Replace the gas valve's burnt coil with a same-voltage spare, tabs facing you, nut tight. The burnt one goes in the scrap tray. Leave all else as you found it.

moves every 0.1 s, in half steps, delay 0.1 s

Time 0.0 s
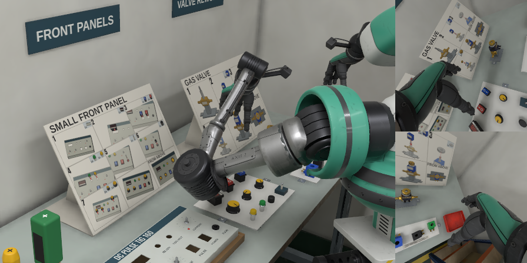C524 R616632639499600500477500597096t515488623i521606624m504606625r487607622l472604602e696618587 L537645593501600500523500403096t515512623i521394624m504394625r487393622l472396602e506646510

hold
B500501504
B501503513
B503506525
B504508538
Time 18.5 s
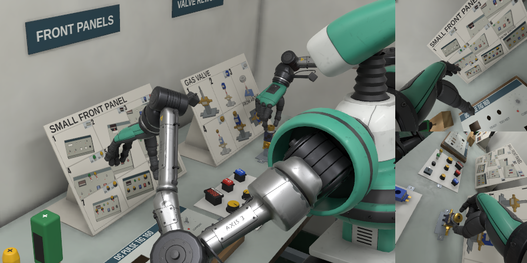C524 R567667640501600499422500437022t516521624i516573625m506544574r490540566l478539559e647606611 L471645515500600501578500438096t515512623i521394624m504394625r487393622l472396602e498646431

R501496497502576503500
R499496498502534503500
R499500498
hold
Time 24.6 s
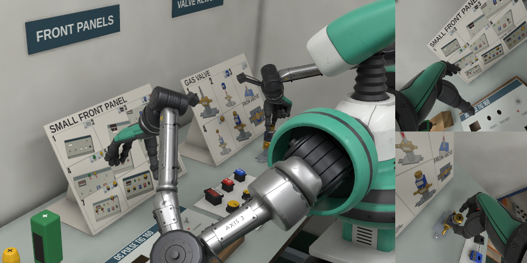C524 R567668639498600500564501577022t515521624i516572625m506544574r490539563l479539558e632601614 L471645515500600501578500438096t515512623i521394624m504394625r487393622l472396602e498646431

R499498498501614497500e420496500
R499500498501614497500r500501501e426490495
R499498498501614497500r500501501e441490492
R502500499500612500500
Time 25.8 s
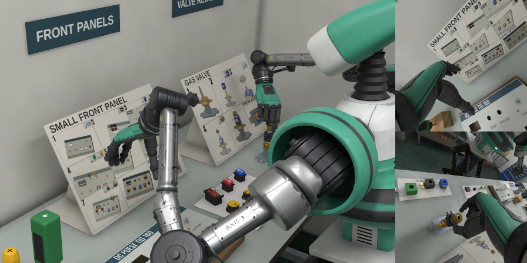C524 R567667639501600500510500401022t515521624i516572625m506543574r490540566l478539559e624605614 L471645515500600501578500438096t515512623i521394624m504394625r487393622l472396602e499646431

R501498502501614502500
R503498501501614502500
R502498499502612503500
R502500499502612503500
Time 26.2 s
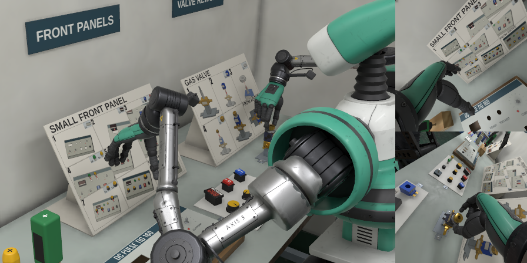C524 R567667639502600499435500424022t515521624i516572625m506543574r490540566l478539559e644606612 L471645515501600501578500438096t515512623i521394624m504394625r487393622l472396602e499646431

R499498498502592503500
R499496498502550503500
hold
R500500500501502502500
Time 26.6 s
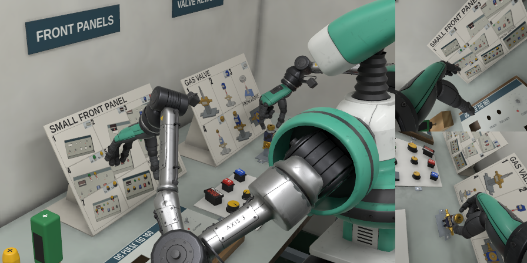C524 R567667639500600499403500476022t515521624i516572625m506543574r490540566l478539559e660608606 L471645515500600501578500438096t515512623i521394624m504394625r487393622l472396602e499646431

hold
hold
hold
hold
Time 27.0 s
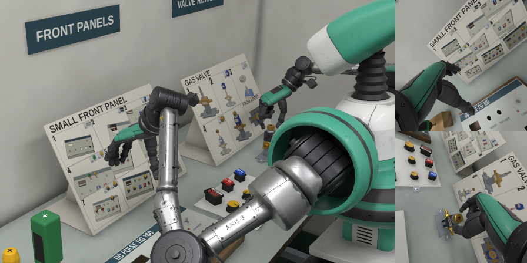C524 R567667639500600499403499477022t515521624i516572625m506543574r490540566l478539559e661608606 L471645515500600501578500438096t515512623i521394624m504394625r487393622l472396602e499646431

hold
R502500499
hold
hold
R500500500
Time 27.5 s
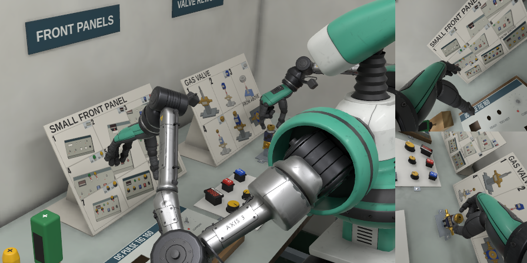C524 R567667639499600499403499477022t515521624i516572625m506543574r490540566l478539559e661608606 L471645515500600501578500438096t515512623i521394624m504394625r487393622l472396602e499646431

Rt500502500i500499500
Rt500508500i500493500
Rt500502500i500497500
Rt500507499i500494499m500500499r500500499l501500499
Rt499502500i499498500m500501500r500500501l501500500
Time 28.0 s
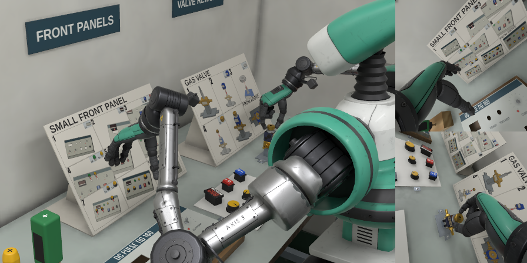C524 R567667639500600499403499477015t515526624i516568625m506543574r490540566l479539559e661608606 L471645515500600501578500438096t515512623i521394624m504394625r487393622l472396602e499646431

Rt499503500i499497500m500501500
Rt500497501i500497501m500500501r500500501
Ri500496500
Rt501507499i501494499m500500499r500500499
Rt501516496i502487496m500500497r500500497l500500498
R500500500500494500500t502522493i503482493
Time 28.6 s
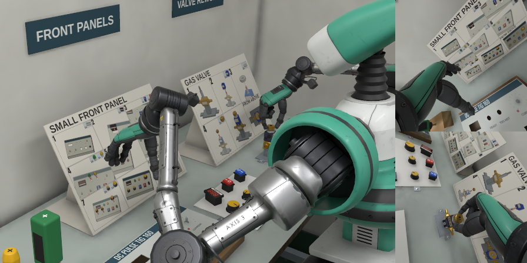C524 R567667639499600499403499477013t515526625i515564626m506544574r490540566l479539559e661608606 L471645515500600501578500438096t515512623i521394624m504394625r487393622l472396602e499646431

R500500500499458498500m500500497r500500497l500500497
R500500500499418498500t502520494i503481493m500500497r500500497e430484532
R497498499499394498500t501519494m500500497l501500498
R497498499498386501500m500500497r500500497l501501498
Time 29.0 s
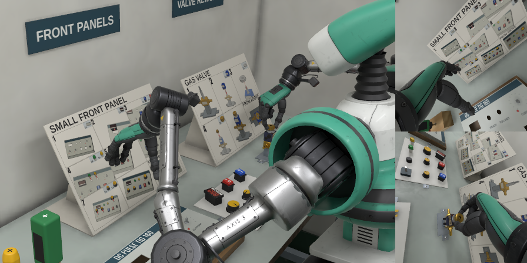C524 R567667639500600499418500442009t516530624i516564625m506544570r491540562l479540556e649606611 L471645515500600501578500438096t515512623i521394624m504394625r487393622l472396602e499646431

R499498498498386501500m500500497r500500497l500501498
R499498498498386501500
R499498498499386498500m500500497r499501497l500500498
R500498500499386498500e407496499
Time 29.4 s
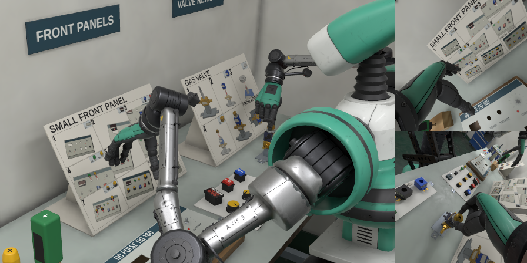C524 R567667639499600499486499401009t516529624i516563625m506544567r491540559l479541554e627606614 L471645515500600501578500438096t515512623i521394624m504394625r487393622l472396602e499646431

R500498500501386497500m500500497l500501498
R500498500502386499500
R500498500500386500500m500501498r500501499
R502498499500386500500e481476496
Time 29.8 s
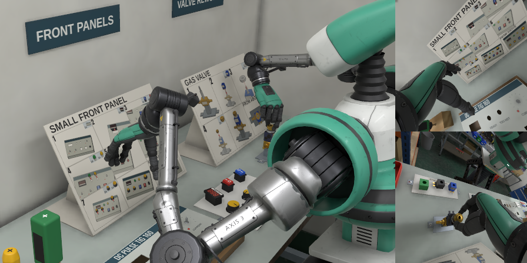C524 R567668639500600499554500416009t516530624i516564625m506544564r490541557l478541552e617605614 L471645515500600501578500438096t515512623i521394624m504394625r487393622l472396602e498646431

R500498500502386499500
R500498500502386499500r500502499l500500499
R501498502502386499500
R501498502500386500500
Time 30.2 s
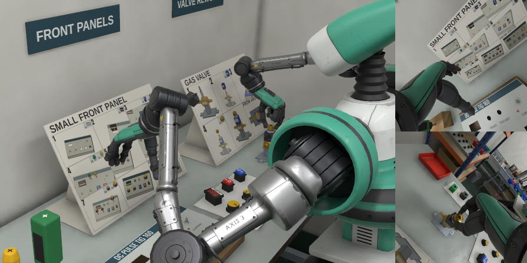C524 R567668639500600499598500481010t516530624i516564625m506545563r490542556l478542551e616601613 L471645515500600501578500438096t515512623i521394624m504394625r487393622l472396602e499646431

R501498502500386500500
R500498500500386500500e570484500
R500498500500386500500
R501498502498388501500
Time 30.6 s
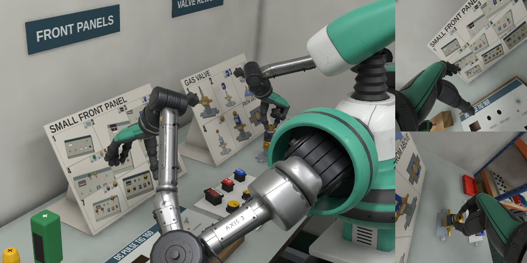C524 R567668639500600499574500567010t515530624i516564625m506545563r490543556l478541551e632597613 L471645515501600501578500438096t515512623i521394624m504394625r487393622l472396602e499646431

R500498500498388501500
R500498500498388501500
R498498501499386503500
R498498501499388503500
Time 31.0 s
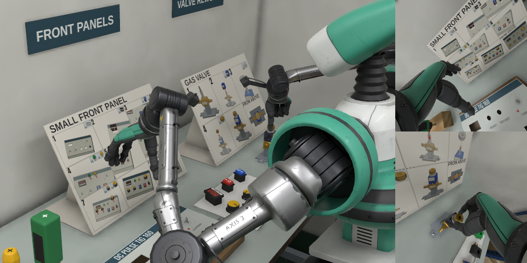C524 R567668639501600499503501600010t515529624i516563625m506545563r490543556l478541551e653603609 L471645515500600501578500438096t515512623i521394624m504394625r487393622l472396602e499646431

R500498500499390503500
R500498500498396501500
R498498501499426503500
R498498501499466503500
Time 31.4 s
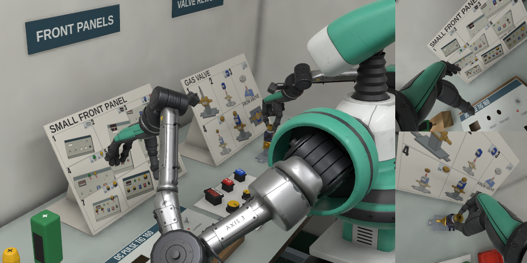C524 R567667639501600499439501579010t515530624i516563625m506545563r490543556l478541551e665609603 L471645515500600501578500438096t515512623i521394624m504394625r487393622l472396602e499646431

R498498501499492503500
hold
Rt501518495i502483495
Rt501508498i501492498
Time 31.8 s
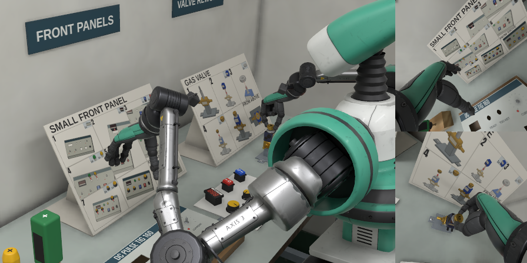C524 R567667639500600500427500569010t515529624i515563625m506545562r490543556l478541551e667610602 L471645515500600501578500438096t515512623i521394624m504394625r487393622l472396602e498646431

Rt500500499i500501500
Rt500499500
Rt500499500i500502500
R502500499499530498500t500499500i500502500
R502500499499570498500t500498500i500504500
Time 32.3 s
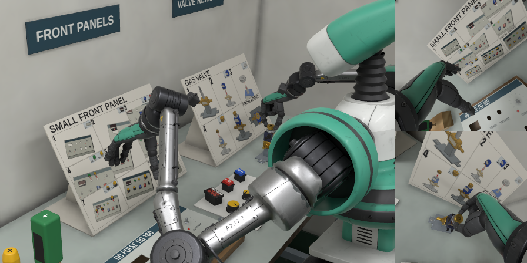C524 R567667640500600499429500570014t515526624i515565625m506545562r490543556l478541551e667610602 L471645515500600501578500438096t515512623i521394624m504394625r487393622l472396602e499646431

R500500500500598500500t500495500i500506500m500499505r500498504l500499504
R500500500502610499500i500505500m500499506r500499504l500499503e419460541
R500498500503614498500t500497500m500500507r500498507l501498506
R500498500503614498500i500502500m500500506r500500504l500500503
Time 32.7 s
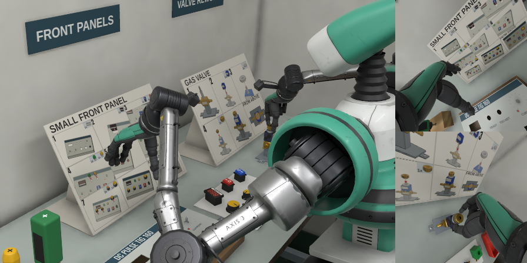C524 R567667639499600498490501599020t515522624i515571625m506544567r490542559l478540554e657605607 L471645515500600501578500438096t515512623i521394624m504394625r487393622l472396602e499646431

R500500500502614499500m500500505r500500504l500500503
R502500499501616497500m500500502r500500502l500500502e393478518
R501498497501616497500m500500502r500500502
R499498498501614497500
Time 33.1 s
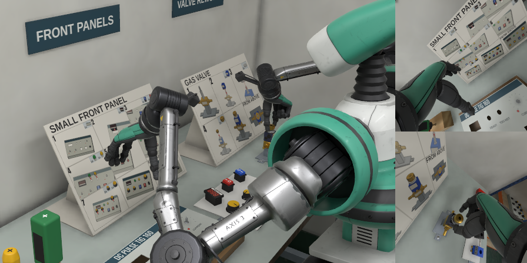C524 R568668640499600499566501575022t515521624i515572625m506544573r490541564l478540558e636600613 L471645515500600501578500438096t515512623i521394624m504394625r487393622l472396602e498646431

R501500497501614497500r500499501l501500501e422504500
R501500497501614497500r500499501e433496495
R499498498501614497500r500499501
R500498500500614500500l500499501
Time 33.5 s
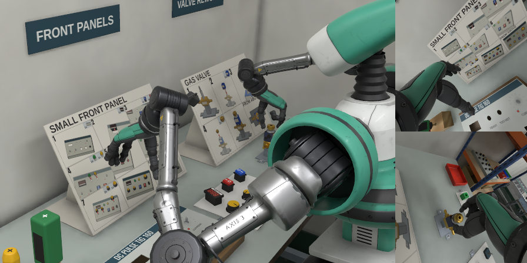C524 R567667639500600500600500504022t515521624i515572625m506544574r490540565l479540559e620599613 L471645515500600501578500438096t515512623i521394624m504394625r487393622l472396602e499646431

R500500500500612500500
R502500499500612500500
R502500499500612500500e509514503
R503500501500612500500
